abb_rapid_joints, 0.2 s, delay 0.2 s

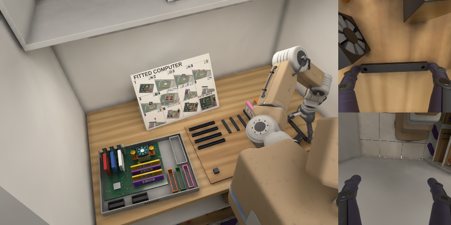R joints 153 3 -146 69 -85 72 35, 404 -243 380, 0 0 -100, 0 100 0, 126, tips 0 -74 146, 0 74 147. L joints -59 137 21 92 -42 19 44, 399 455 23, 1 0 -100, 1 100 0, 126, tips 0 74 146, 0 -76 145. Torso joints 479. Base. Camera -347 -100 1006, 15 67 -73, 95 -30 -9
T_ROB_R: MoveAbsJ [153.0,3.4,-145.6,69.0,-85.2,71.7,34.9], vmax, fine, tool0;
T_ROB_R: g_MoveTo 126.1;
T_ROB_R: Set_thumb [0.0,-74.4,146.1];
T_ROB_R: Set_index [0.0,73.6,146.7];
T_ROB_L: MoveAbsJ [-59.1,136.7,21.2,91.7,-41.8,19.1,43.7], vmax, fine, tool0;
T_ROB_L: g_MoveTo 126.1;
T_ROB_L: Set_thumb [0.0,74.0,145.6];
T_ROB_L: Set_index [0.0,-76.3,145.3];
Set_torso [478.7];
Set_base [0.0,0.0,0.0];

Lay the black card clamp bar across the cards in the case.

T_ROB_R: MoveAbsJ [153.0,3.4,-145.7,68.9,-85.1,71.7,34.9], vmax, fine, tool0;
T_ROB_L: MoveAbsJ [-59.2,136.7,21.2,91.7,-41.7,19.1,43.6], vmax, fine, tool0;
T_ROB_L: g_MoveTo 114.8;
T_ROB_L: Set_thumb [0.0,69.7,145.9];
T_ROB_L: Set_index [0.0,-68.2,146.8];
